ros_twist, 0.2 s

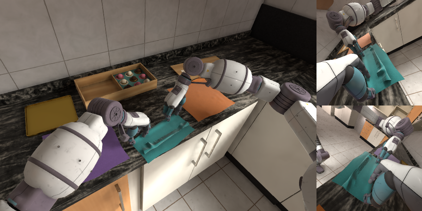R 735 -55 25, -1 0 -100, -27 96 0, 21, tips 21 29 153, 23 87 155, 9 54 93. L 685 147 25, 1 0 -100, -26 96 0, 21, tips 22 -29 153, 23 -88 155, 9 -54 92. Base. Camera 266 327 662, 61 -38 -70, -47 -88 7

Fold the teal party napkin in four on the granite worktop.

right_twist: {linear: {x: -0.006, y: 0.000, z: -0.022}, angular: {x: 0.00, y: 0.00, z: 0.00}}
right_gripper: {position: 0.021}
right_thumb: {thumb_x: 0.000, thumb_y: 0.000, thumb_z: 0.000}
right_index: {index_x: 0.000, index_y: 0.000, index_z: 0.000}
right_middle: {middle_x: 0.000, middle_y: 0.000, middle_z: 0.000}
left_twist: {linear: {x: -0.002, y: -0.005, z: -0.022}, angular: {x: 0.00, y: 0.00, z: 0.00}}
left_gripper: {position: 0.021}
left_thumb: {thumb_x: 0.000, thumb_y: 0.000, thumb_z: 0.000}
left_index: {index_x: 0.000, index_y: 0.000, index_z: 0.000}
left_middle: {middle_x: 0.000, middle_y: 0.000, middle_z: 0.000}
cmd_vel: {linear: {x: 0.000, y: 0.000}, angular: {z: 0.00}}
